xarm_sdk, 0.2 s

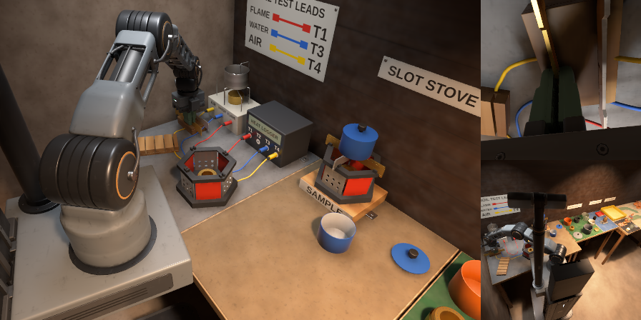R 369 486 903, -1 -1 -100, 98 21 -1, 3. Base. Camera 88 -449 1485, 36 70 -62, 90 -43 4
arm.set_servo_cartesian([368.7, 485.7, 902.6, -179.6, 0.4, 102.0])
arm.set_gripper_position(23)
base.move(0.0, 0.0, 0.0)

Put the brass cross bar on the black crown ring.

arm.set_servo_cartesian([368.6, 483.9, 925.5, -179.6, 0.3, 101.9])
arm.set_gripper_position(2)
